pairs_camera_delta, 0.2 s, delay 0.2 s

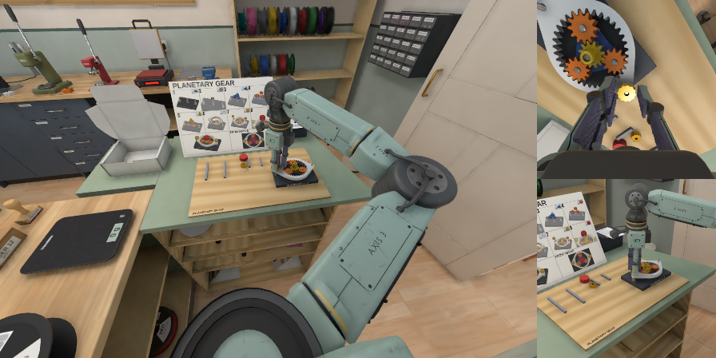R 33 -52 645, 0 71 70, -55 58 -59, 31. Camera 491, 0 -71 -70

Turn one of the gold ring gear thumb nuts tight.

position x=+0 y=+0 z=-1 rotation rx=+0.1 ry=-33.9 rz=-33.6
